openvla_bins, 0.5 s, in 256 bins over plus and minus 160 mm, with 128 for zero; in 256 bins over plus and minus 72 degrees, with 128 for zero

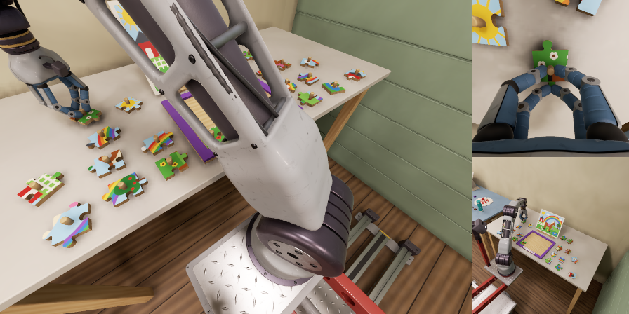R -441 -135 477, 0 61 79, -36 74 -57, 7, tips 19 -11 147, 18 12 147, -18 7 146, -18 -5 146. Base. Camera 328, 0 -61 -79

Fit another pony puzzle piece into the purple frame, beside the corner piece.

180 106 94 128 148 154 0 128 128 128 128 128 128 128 128 128 128 128 128 128 128 128
